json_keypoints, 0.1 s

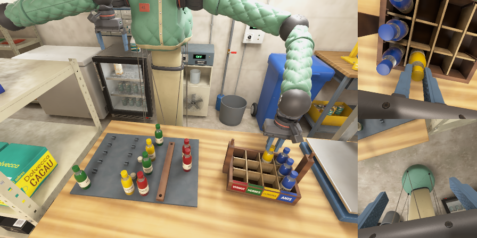R 488 -95 398, 0 0 -100, 0 -100 0, 110. L 762 633 131, 0 0 -100, -8 -100 0, 20. Base. Camera 1276 360 643, -77 -14 -62, -18 98 -1
{"right": {"points": [487.7, -94.8, 518.1, 487.5, -30.1, 398.0, 487.5, -160.1, 398.3]}, "left": {"points": [762.6, 632.9, 250.9, 760.9, 612.8, 130.9, 764.0, 652.6, 130.8]}, "base": [0.0, 0.0, 0.000]}

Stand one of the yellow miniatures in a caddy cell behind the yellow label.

{"right": {"points": [487.8, -95.1, 518.1, 487.6, -30.2, 398.0, 487.6, -160.2, 398.2]}, "left": {"points": [762.6, 632.8, 250.8, 760.1, 601.8, 130.8, 764.9, 663.6, 130.8]}}
